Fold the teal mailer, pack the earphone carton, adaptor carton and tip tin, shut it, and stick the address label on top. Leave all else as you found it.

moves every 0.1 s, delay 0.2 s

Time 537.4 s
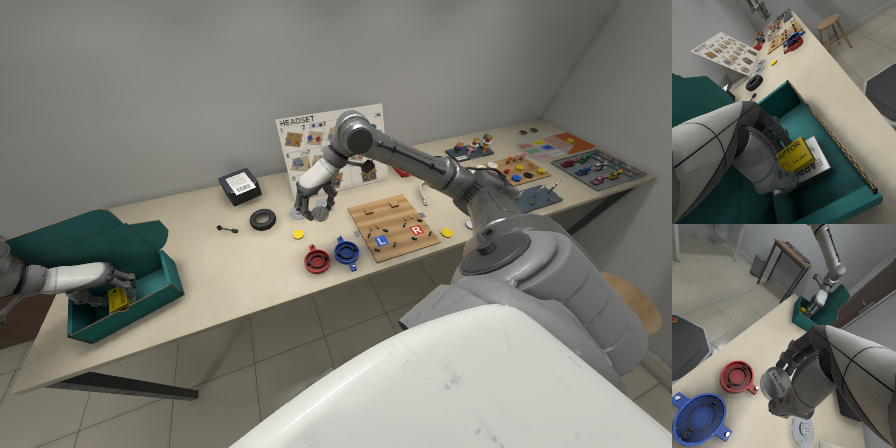C549 R485611359500600500410500456042t513514634i526574636m507572636r489546560e586586348 L352644312502600501420502440035t513482634i526430635m507431635r489454560e352554225

Rt499516498 Lt497485498
Rt499516498 Lt497485498
Rt499516498 Lt498488498i499504499m500506498
Rt499516498m500494498 Lt499496499i500502499m500502499
Rt499516498 L500500499t500501500i500499500m500499500
Rt499516498 L500499499
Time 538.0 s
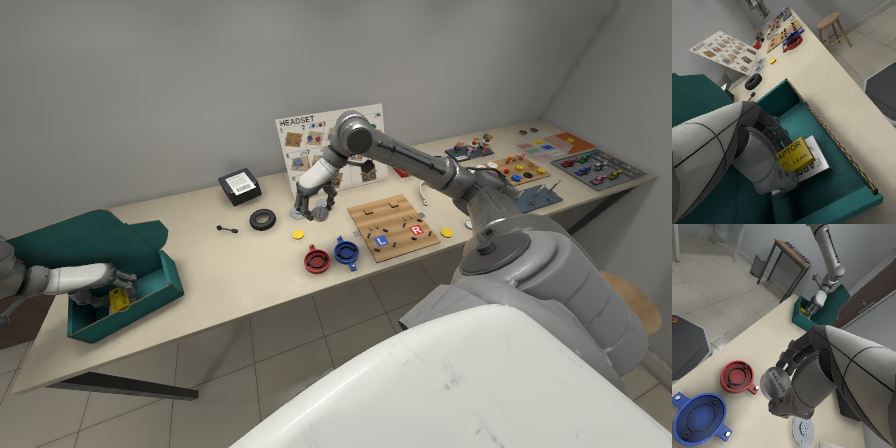C549 R485611360500600500410500456042t513514634i526574636m507572636r489546560e586586348 L352645312501600501420502440035t513482634i526430635m507431635r489454560e351554225

Rt499516498 L500497499t500501500i500499500m500499500e501497504
Rt499516498 L501489498i500499500
Rt499516498 L501479498t500502500i500497500m500498500
Rt499516498 L501469499t499505500i500492500m500493500r500501503
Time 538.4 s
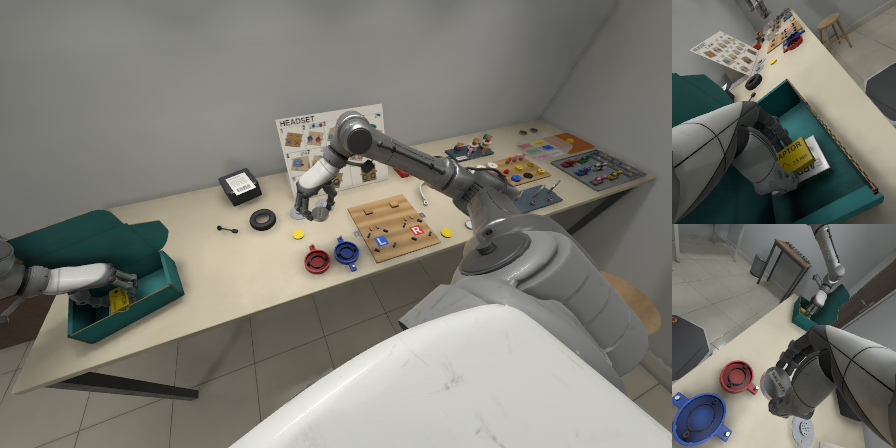C549 R485611359500600500410500456042t513514634i526574636m507572636r489546560e586586348 L352645312502600501420502440039t513484634i526429635m507429636r489454560e352554225

R498499498t499516498 L502461499t499505500i500488500m500487500r500501506
R478499492t499516498 L509460493t500502500r500501506
R455500485500498500500t499516498 L518463487500499500500t500499500r500501506e498471483
R443500480t499516498 L528470480499497500500t500497500r500501505
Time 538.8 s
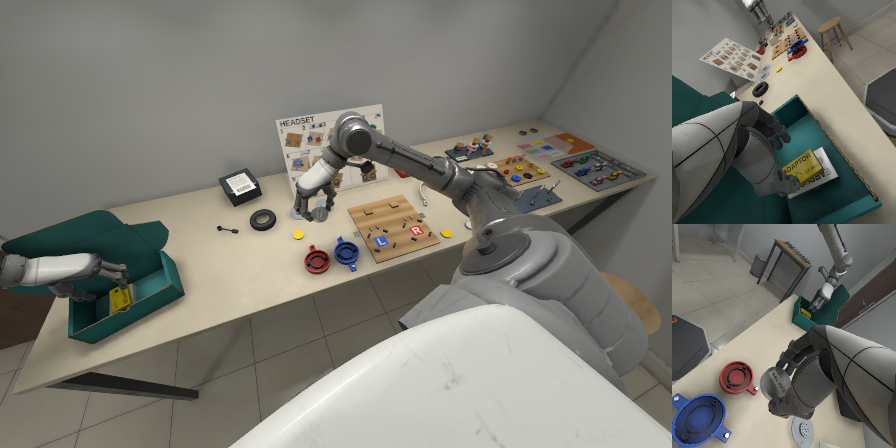C549 R484611359500600500410500456042t513514634i526574636m507572636r489546560e585586348 L353631311501600502420502440053t512488634i526419635m507419636r489455565e350547222

R441500480500498501500t499516498 L536477474499496500500t501497500r500501504
R442499480501497501500t499516498 L542479471499496500500t501497500r500501502
R443499479501497501500t499516498 L544480470500497500500t500497500
R442500480500498502500t499516498 L544481471500497500500e504479475
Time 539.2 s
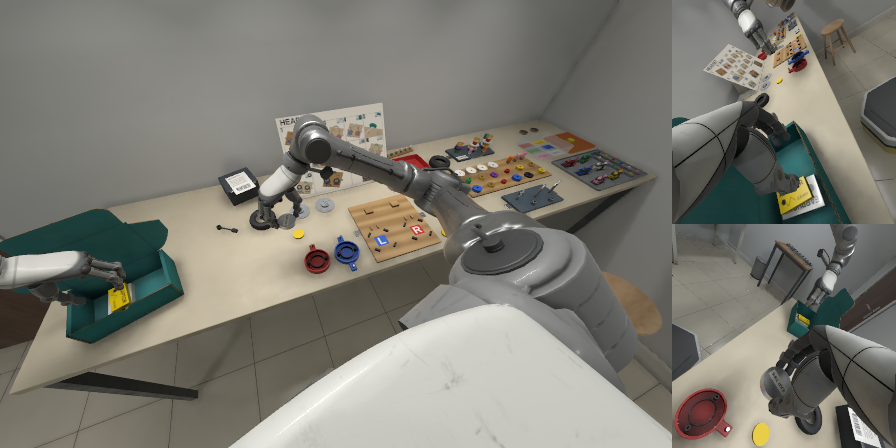C549 R460611351500600499412500452042t513514634i526574636m507572636r489546560e565590354 L366618302500600501423501436054t513486634i526416635m507416636r489456571e350533210

R441501480500498502500t499516498 L541483472499496499500e505480479
R442500481500498501500t499516498 L527489482
R442500481500498501500t499516498 L511496493
R442500481500498502500t499516498
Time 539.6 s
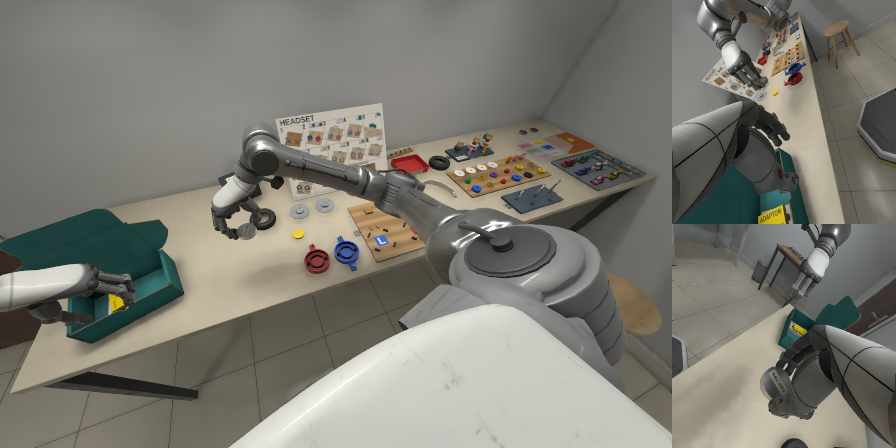C549 R434611343500600499414500449042t513514634i526574636m507572636r489546560e539592356 L384610291500600500426500432051t513483634i526416635m507416636r489457571e352523198

R442500481501498502500t499516498e443496485
R443500480501498502500t499516498 L501499500
R443500480500498502500t499516498
R443500481500498501500t499516498
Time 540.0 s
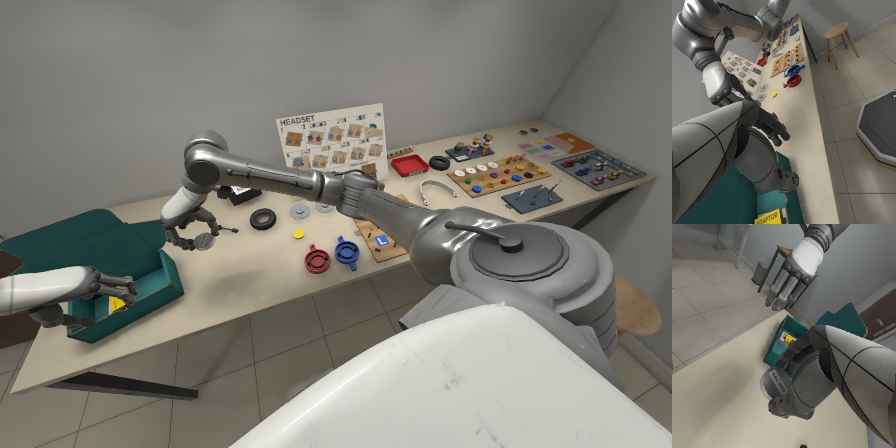C549 R409612335500600499416499446042t513514634i526574636m507572636r489546560e514590352 L385611290500600500426500432051t513483634i526416635m507416636r489457571e353523197

R443500481500498501500t499516498
R442500481500498502500t499516498
R443501481501498502500t499516498
R452509484501498502500t499516498
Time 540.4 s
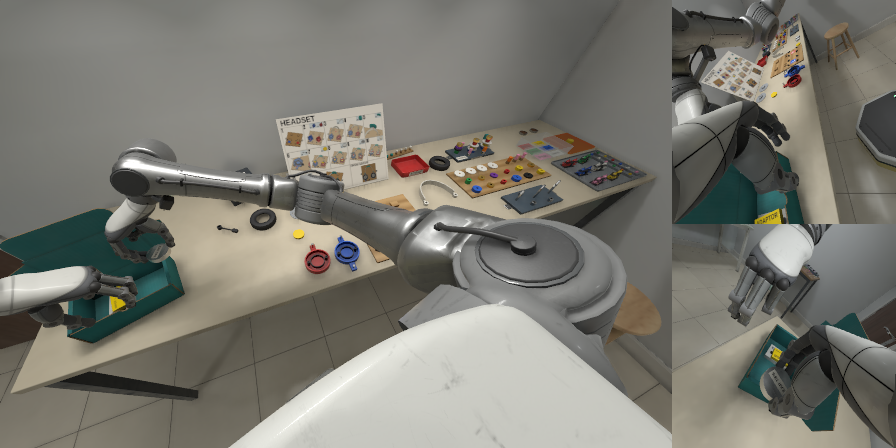C549 R383613326500600498418499443042t513514634i526574636m507572636r489546560e490583343 L385611290500600500426500433051t513483634i526416635m507416636r489457571e353523197

R464521487t499516498e464484468
R479537492500500502500t499516498e479489479
R492550497t499516498e488494488
R500555501t499516498e491499489
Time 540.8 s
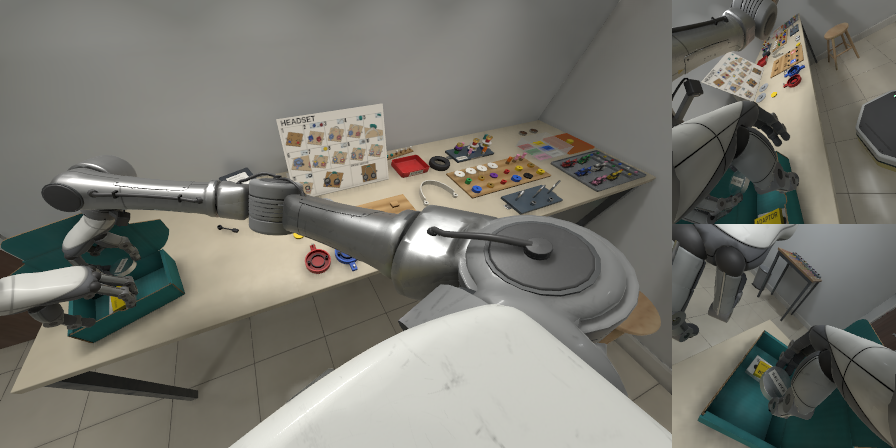C549 R364619320500600498420499440042t513514634i526574636m507572636r489546560e471574328 L385611290501600500426500432051t513483634i526416635m507416636r489457571e353523197

R503552502t499516498e488503483
R503539501t499516498e487503480
R502525500t499516498e487502478
R502515500t499516498e488501479
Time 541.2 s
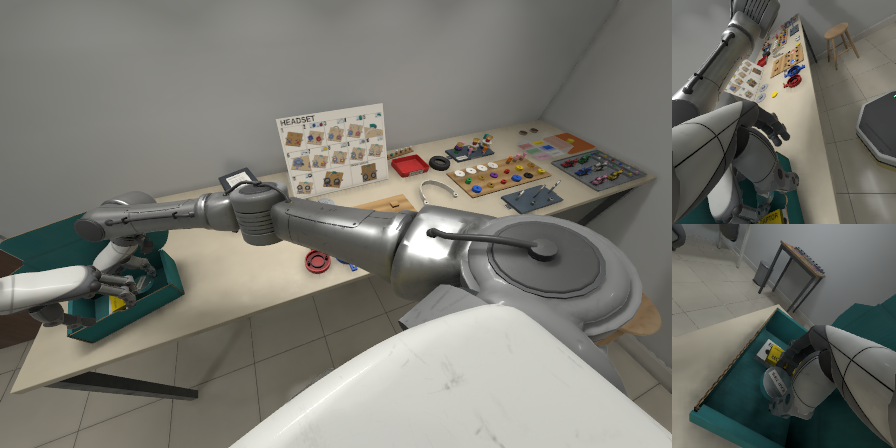C549 R363642319499600498420498441042t513514634i526574636m507572636r489546560e466573323 L385610290500600500426500433051t513483634i526416635m507416636r489457571e353523197

R504515500t501516498m499494498e488501479
R505515500501500498500t501516498
Rt501517498
R505514500t501517498
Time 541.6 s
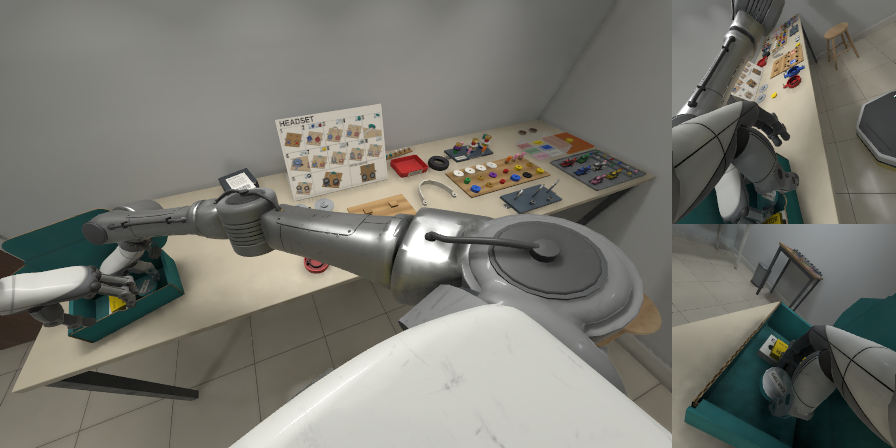C549 R360646320495600498420495440042t512513634i526573636m507570634r489546560e461573318 L384610291500600500426500433051t513483634i526416635m507416636r489457571e351523198

Rt501517498
Rt501517498
Rt501518498
Rt501518498
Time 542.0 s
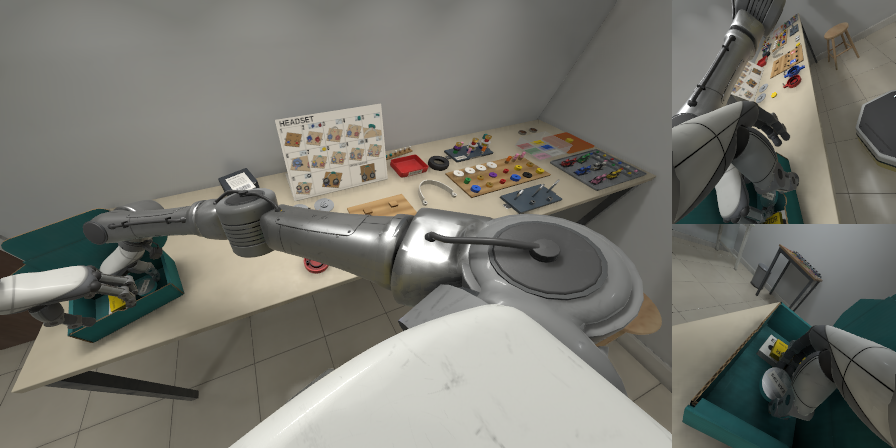C549 R360646321494600497420494440042t512513634i526572635m508569633r489546560e461573318 L384610291500600500426500433051t513483634i526416635m507416636r489457571e351523199

Rt501518498 L499500501
Rt501518498 L498500502
Rt501518498
Rt501518498
Rt501518498
Rt501518498
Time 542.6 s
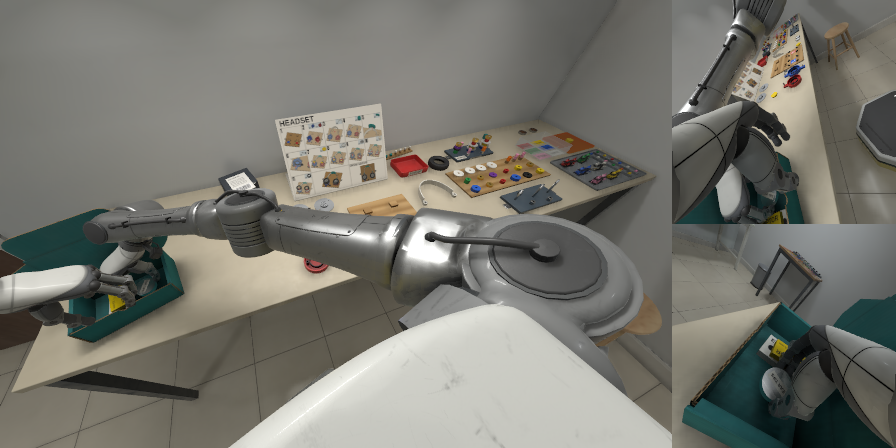C549 R360646320494600497420494440042t512512634i526572635m508569633r489546560e461573318 L384610291500600500426500432051t513483634i526416635m507416636r489457571e351523199

R506513500t501510499i499497499m499498500
Rt500501500i500499500m500501500
R506512500t500499500i500501500
R506510500m500502501
R506505500t500501500i500502500m500503502
R506495500t500501500i500502500m500504502e501492507
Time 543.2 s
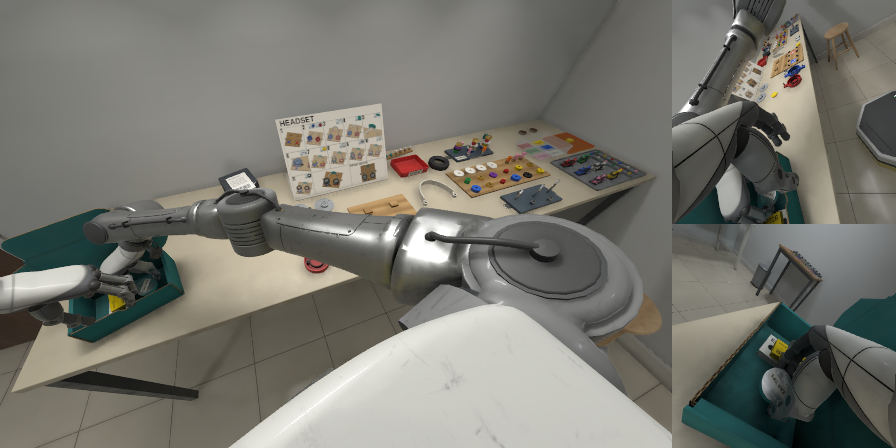C549 R360646320494600497420494440045t512509634i526572635m508569631r489546560e462573318 L384610291500600500426500432051t513483634i526416635m507416636r489457571e351523199

R506481499t500497500i500505500m500507502e504483516
R505463499t499495500i500511500m499517502r500498505e506480520
R509453500t499496500i500515500m499516502e511478525
R517455502t500499500i500511500r500499506 L504498498500500501500
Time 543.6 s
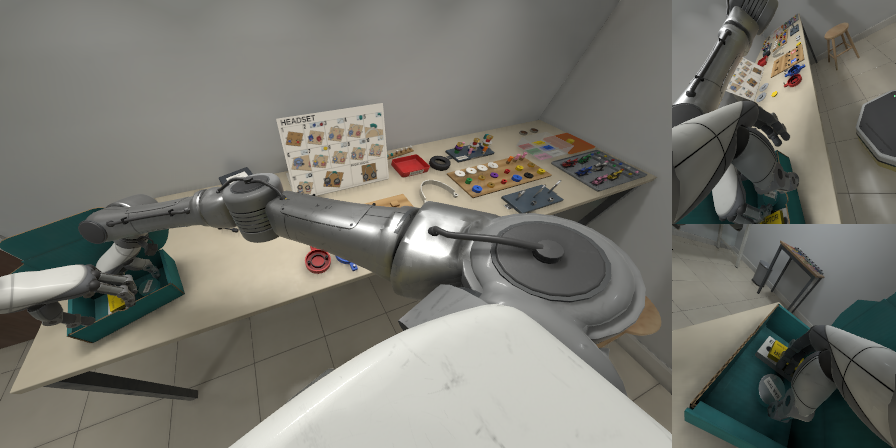C549 R362641320498600499420497441051t512508634i526576635m508575633r489546560e466570323 L385611291501600500426500433051t513483634i526416635m507416636r489457571e353523197

R528464507500501500500t500503500r500499506
R541478513499502500500t501504500r500499506
R551488517499502499500t501504500e547490542 L501500501
R555492517499502499500t501503500
